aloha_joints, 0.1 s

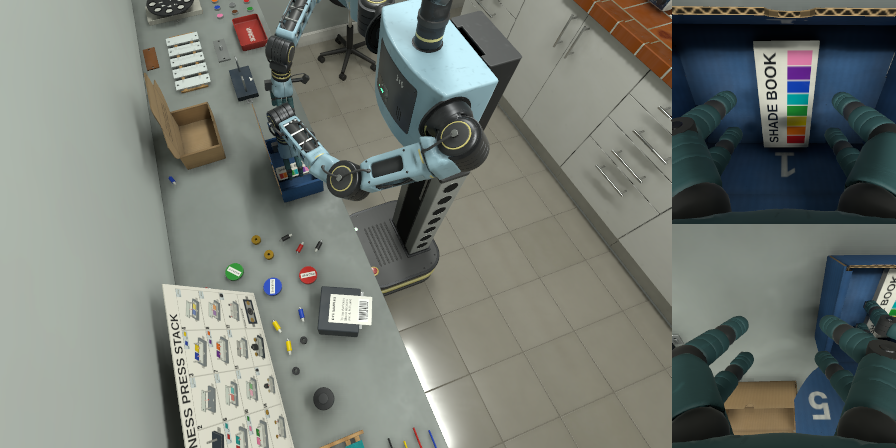R joints 89 86 -108 133 71 -72 -39, 363 -308 989, 14 0 -99, 1 100 0, 59, tips 18 -37 131, 19 38 131, -19 37 131, -19 -37 131. L joints 55 -12 -82 65 53 -89 -16, 390 -139 904, 0 0 -100, 1 100 0, 79, tips 19 48 131, 19 -48 131, -19 -48 131, -19 48 131. Torso joints 806. Base. Camera 476 602 1883, -14 -43 -89, -94 34 -2
[0.967, -0.214, -1.428, 1.133, 0.922, -1.548, -0.272, 0.71, 0.019, 0.048, 0.131, 0.019, -0.048, 0.131, -0.019, -0.048, 0.131, -0.019, 0.048, 0.131, 1.556, 1.506, -1.879, 2.327, 1.231, -1.250, -0.683, 0.53, 0.018, -0.037, 0.131, 0.019, 0.038, 0.131, -0.019, 0.037, 0.131, -0.019, -0.037, 0.131, 0.806, 0.000, 0.000, 0.000]

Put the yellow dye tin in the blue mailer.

[1.033, -0.116, -1.374, 1.399, 0.993, -1.705, -0.163, 0.72, 0.019, 0.048, 0.131, 0.019, -0.048, 0.131, -0.019, -0.048, 0.131, -0.019, 0.048, 0.131, 1.555, 1.504, -1.881, 2.327, 1.228, -1.249, -0.680, 0.53, 0.018, -0.037, 0.131, 0.019, 0.037, 0.131, -0.019, 0.038, 0.131, -0.019, -0.037, 0.131, 0.807, 0.000, 0.000, 0.000]
